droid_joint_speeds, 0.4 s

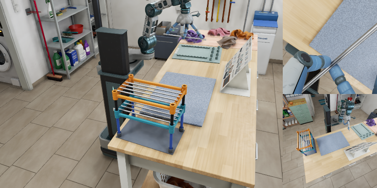R joints 77 31 7 66 1 107 76, -7 -477 1205, 0 0 -100, -100 8 0, 1, tips 0 -10 157, 119 0 142, 0 10 157, -119 0 142. Torso joints 581. Base. Camera -1614 -874 1812, 76 35 -55, 39 -92 -4

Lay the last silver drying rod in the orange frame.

[0.00, 0.00, 0.00, 0.00, -0.01, 0.00, 0.01, 1.00, 0.000, -0.003, 0.002, -0.004, 0.000, 0.003, 0.000, -0.003, -0.002, 0.003, 0.000, 0.002, 0.000, -0.221, -0.001, 0.018]
